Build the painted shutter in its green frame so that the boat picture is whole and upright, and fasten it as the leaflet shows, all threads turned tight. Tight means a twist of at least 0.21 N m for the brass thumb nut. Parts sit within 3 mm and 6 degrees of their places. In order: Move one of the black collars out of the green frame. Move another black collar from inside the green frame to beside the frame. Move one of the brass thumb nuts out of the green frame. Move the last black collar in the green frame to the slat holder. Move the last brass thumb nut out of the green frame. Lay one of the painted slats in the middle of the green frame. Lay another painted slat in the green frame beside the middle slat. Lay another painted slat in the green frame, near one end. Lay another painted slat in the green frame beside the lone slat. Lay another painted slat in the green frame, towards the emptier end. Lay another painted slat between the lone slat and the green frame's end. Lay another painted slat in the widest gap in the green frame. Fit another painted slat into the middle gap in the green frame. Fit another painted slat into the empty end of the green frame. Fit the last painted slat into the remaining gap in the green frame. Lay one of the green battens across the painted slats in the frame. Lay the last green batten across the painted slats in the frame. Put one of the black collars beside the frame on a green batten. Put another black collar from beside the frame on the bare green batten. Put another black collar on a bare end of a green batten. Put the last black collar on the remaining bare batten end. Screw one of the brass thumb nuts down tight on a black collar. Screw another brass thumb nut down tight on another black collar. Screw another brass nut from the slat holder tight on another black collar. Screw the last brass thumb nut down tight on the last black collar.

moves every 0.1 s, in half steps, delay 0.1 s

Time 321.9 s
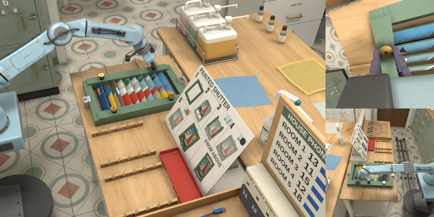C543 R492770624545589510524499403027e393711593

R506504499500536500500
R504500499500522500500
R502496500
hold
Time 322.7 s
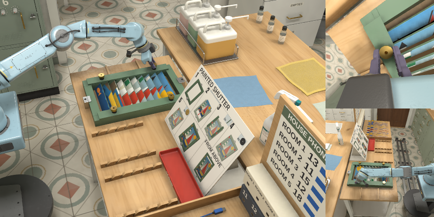C543 R493769624546589501503499400030e393716594

R500498498
R498492500
R499482504
R500478502
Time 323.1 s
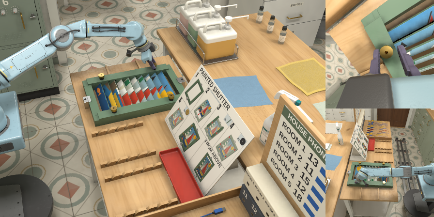C543 R493767624546589501503499400037e393715594

R505486493
R506498489
R505512493
R507516495
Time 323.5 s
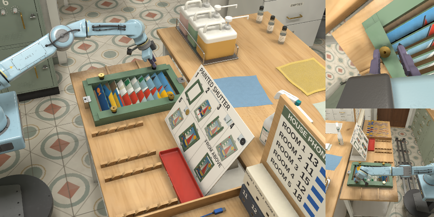C543 R494766623546589501503499400037e394715593

R514512490
R517512481
R512512472
R501512469
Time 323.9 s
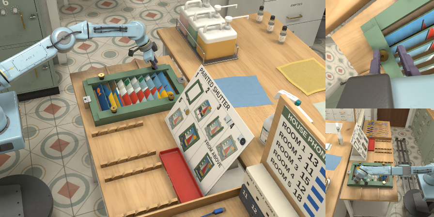C543 R496766620546589501503500400037e396715591

R490512473
R481512483
R477512498
R482512511
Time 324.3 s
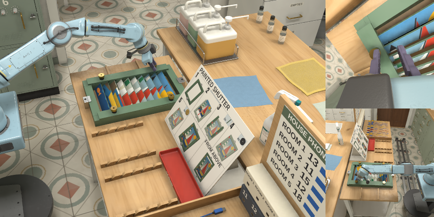C543 R493766617547588501503500400037e393710592

R489512522
R501512528
R514512526
R522512513
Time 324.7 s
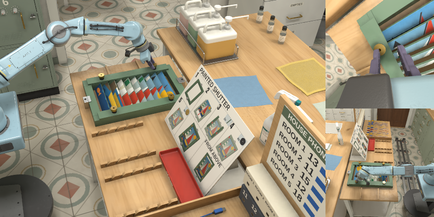C543 R492766622546589500503499400037e392712594

R524512498
R520512485
R514512473
R503512469
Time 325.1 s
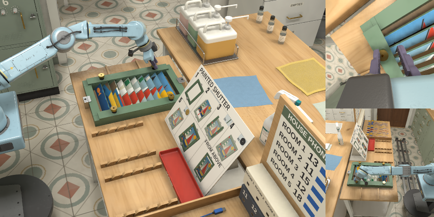C543 R495766621546589501503500400037e396716591

R492512473
R483512484
R477512498e475484522
R480512511
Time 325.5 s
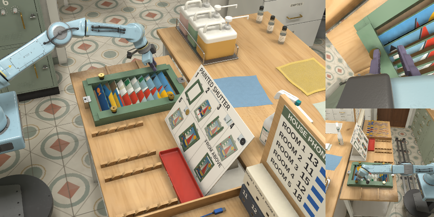C543 R493766617547588501503500400037e393710592

R489512522
R502512526
R514512526
R523512515
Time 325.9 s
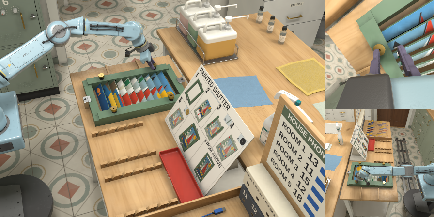C543 R492766622546589500503499400037e392713594

R524512498
R520512487
R512512476
R503512469
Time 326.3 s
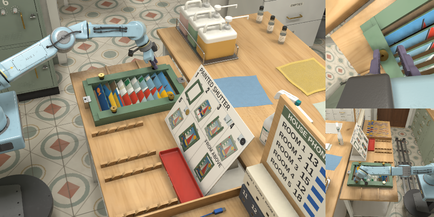C543 R496766621546589501503500400037e395715592

R491512471
R483512483
R477512498
R482512511
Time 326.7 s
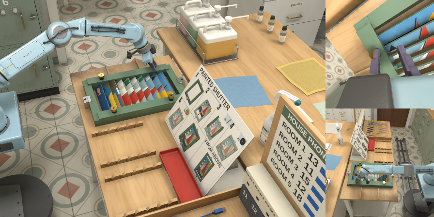C543 R493766617547588501503500400037e391709594

R490512524
R501512528
R513512528
R521512515
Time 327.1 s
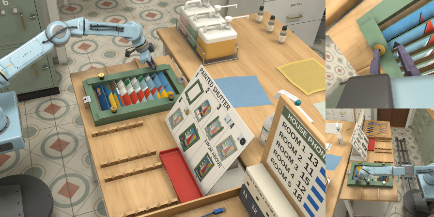C543 R492767621546589501503499400037e391711595

R524512498
R522512484
R514512473
R503512471
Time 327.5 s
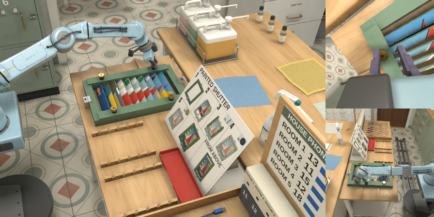C543 R495767621546589501503500400037e396716592

R492512473
R483512483
R477512496
R482512511
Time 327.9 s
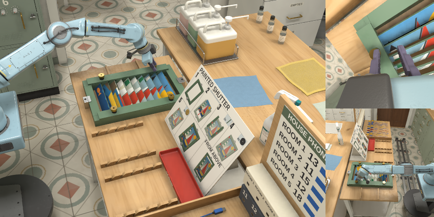C543 R493767617547588501503500400037e393710593

R490512524
R501512528
R512512526
R521512515
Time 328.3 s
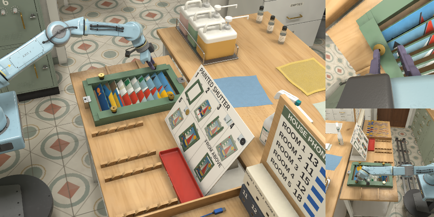C543 R492767622546589501503499400037e392712594

R524512498
R522512486
R514512475
R501512471
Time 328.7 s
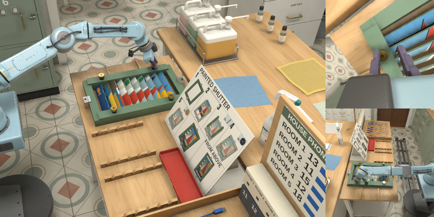C543 R496767620546589501503500400037e396715591

R490512473
R481512483
R479512495
R482512511
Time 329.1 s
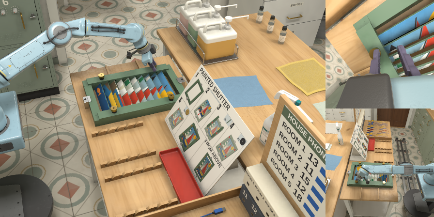C543 R493767617547588501503500400037e392709593

R489514522
R501512528
R514512526
R523512515
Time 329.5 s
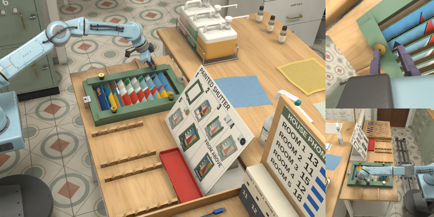C543 R492767622546589501503499400037e393713594

R524512498
R520512485
R512512474
R503512469
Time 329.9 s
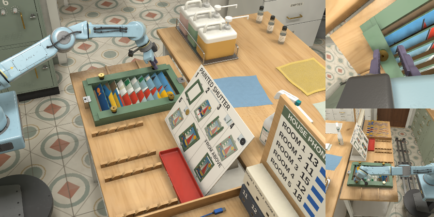C543 R496767620546589501503500400037e396715591

R492512473
R481512485
R477512498
R482514511
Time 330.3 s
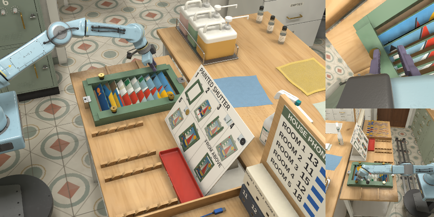C543 R493767617547588501503500400037e393710593

R489514522
R501512528
R512512526
R517512519
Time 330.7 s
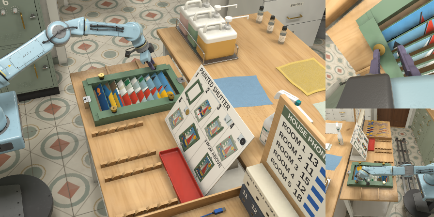C543 R492767622546589501503499400037e393712594

hold
hold
hold
R512512498500492500500
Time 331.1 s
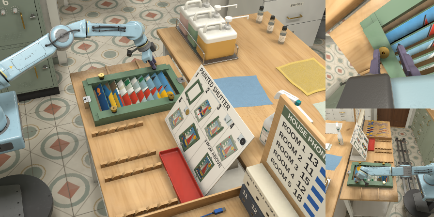C543 R493767622546589501503499400037e394714593

R519512493500484500500
R517512481500482500500
R510512474500482502500
R499512470500484502500e497476492
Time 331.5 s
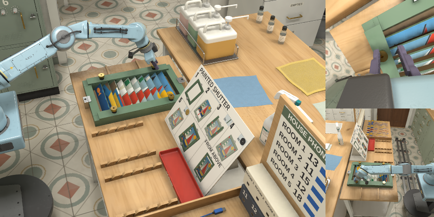C543 R496767621546588506514500401037e396714591

R490512473500484500500
R484512488498482500500
R480512501498482502500
R482512513498482502500
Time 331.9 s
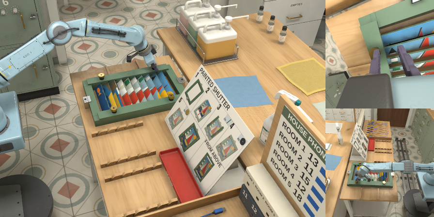C543 R493767618545588513528500404037e393705589

R485512523498482500500
R499512529500482502500
R509512529500482502500
R519512515500482502500
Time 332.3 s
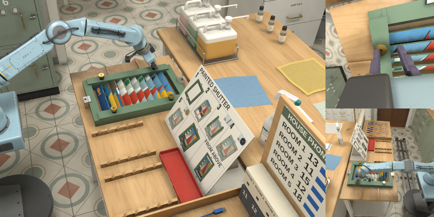C543 R492767622542589518541499409037e394706588

R523512504500482500500
R525512492500480500500
R521512480500482500500
R514512473500484500500
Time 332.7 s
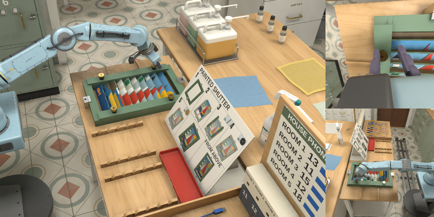C543 R495767622539589525554500416037e399710583

R501512471498482498500
R490512477498482500500
R480512489498482500500
R476512502500482500500
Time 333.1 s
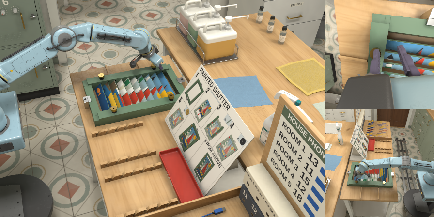C543 R494767618536588530565499424037e399704579

R476512516498484502500
R486512525499490504500
R493510532
R488504528
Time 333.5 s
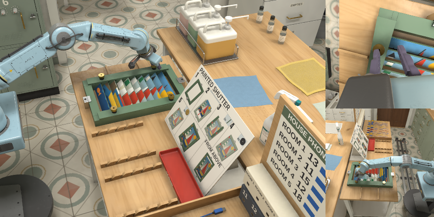C543 R492767620533589532570499429037e399704579

R484498523
R484500515
R493506505
R498514500
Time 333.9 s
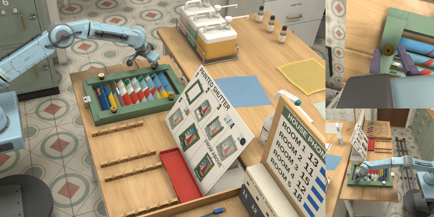C543 R489768624533589532570500429037e397703581

R502514500
R506512497
R507506493
hold
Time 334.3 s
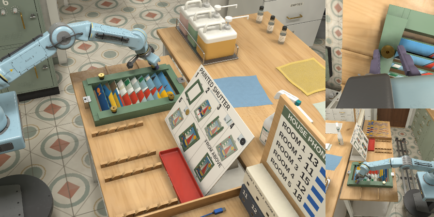C543 R490770623532589532570500429037e399704581

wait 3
R502500498
hold
hold
R502500498500500498463
hold
hold
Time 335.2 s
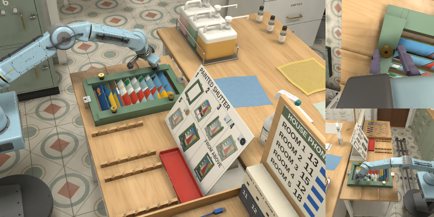C543 R490770623533589532570500429037e398704581

hold
hold
hold
hold
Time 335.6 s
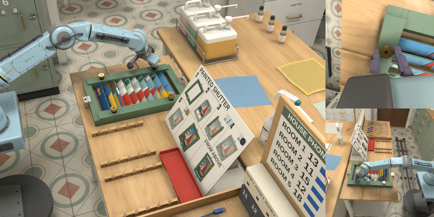C543 R490770623533589532571500429027e398704581

hold
hold
hold
hold
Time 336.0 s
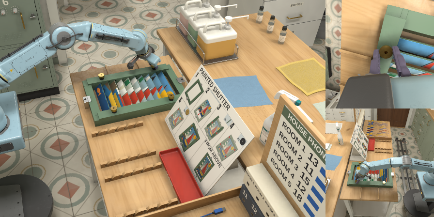C543 R490770623533589532571500429026e399704580

hold
R502500500500516500500
R504500499500532500500
R504500501500538500500
R504500501500538500500
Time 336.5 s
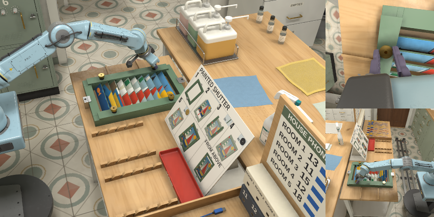C543 R491770624538589526557500418026e396704585

R504500501500540500500
R504500499500538500500
R504500499500524500500
hold
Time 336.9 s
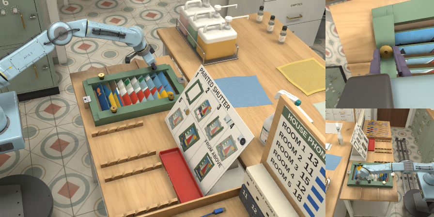C543 R491770624543589517537500407027e394707589

hold
R504500497500514500500
R504500497500526500500
R504500497500530500500
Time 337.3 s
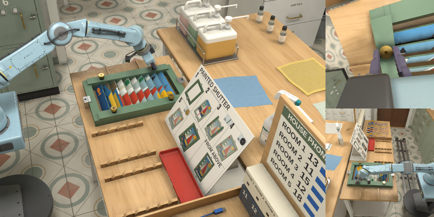C543 R492770624544589514530500405027e393708591

R506500497500530500500
R506500497498532500500
R504500497498528500500
R504500497500516500500
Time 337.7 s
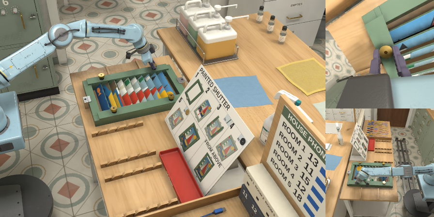C543 R492770624546589502505500400026e393714594

R502500498500506500500
hold
hold
R500500498498498498512
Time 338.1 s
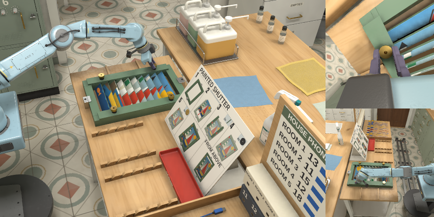C543 R493770624546589501502500400026e393715595

hold
hold
hold
R500498498
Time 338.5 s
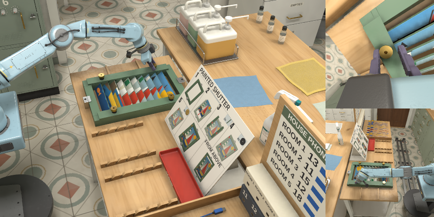C543 R493770624547588501503499400038e393715595

R500486502
R500474502
R504478497
R507492493500500502500
